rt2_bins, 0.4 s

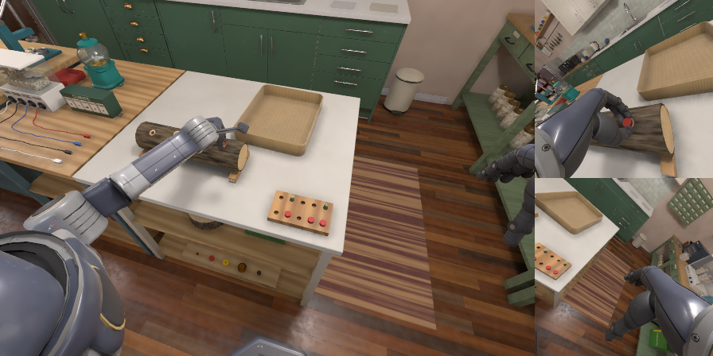R 402 -258 364, 0 0 -100, 100 0 0, 96, tips 15 -12 123, 21 106 124, 4 106 125, -13 107 122, -28 104 102. L 652 335 129, 26 2 -96, -87 -42 -25, 12, tips 15 -32 124, 24 -59 125, 6 -59 125, -10 -43 56, -22 -42 50. Camera 108 21 669, 62 18 -77, 27 -96 0

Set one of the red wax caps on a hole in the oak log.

0 128 128 128 128 128 128 0 128 128 128 128 128 128 128 128 128 128 128 128 128 128 128 128 128 128 128 128 128 213 127 138 131 129 122 129 128 121 130 128 128 128 128 128 128
